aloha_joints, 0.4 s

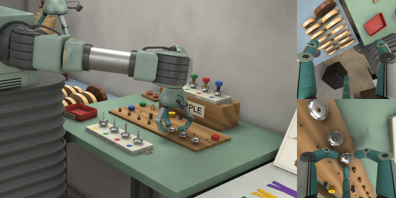R joints 84 52 -93 99 -126 100 72, 498 -302 23, 0 0 -100, -57 82 0, 43, tips 0 -30 133, 26 14 133, -26 15 133. L joints 121 51 -95 120 -104 119 -60, 382 231 260, 0 0 -100, 0 -100 0, 142, tips 0 82 147, 71 -41 147, -71 -41 147. Torso joints 301. Base. Camera -494 -1268 559, 64 70 -30, 75 -66 4
[2.106, 0.886, -1.654, 2.103, -1.817, 2.078, -1.045, 1.00, 0.000, 0.082, 0.147, 0.071, -0.041, 0.147, -0.071, -0.041, 0.147, 1.465, 0.906, -1.621, 1.734, -2.195, 1.744, 1.264, 0.31, 0.000, -0.030, 0.133, 0.026, 0.014, 0.133, -0.026, 0.015, 0.133, 0.301, 0.000, 0.000, 0.000]

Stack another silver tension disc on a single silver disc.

[2.106, 0.886, -1.654, 2.103, -1.817, 2.078, -1.045, 1.00, 0.000, 0.082, 0.147, 0.071, -0.041, 0.147, -0.071, -0.041, 0.147, 1.461, 0.906, -1.620, 1.735, -2.197, 1.740, 1.267, 0.29, 0.000, -0.027, 0.133, 0.023, 0.013, 0.133, -0.023, 0.013, 0.133, 0.301, 0.000, 0.000, 0.000]
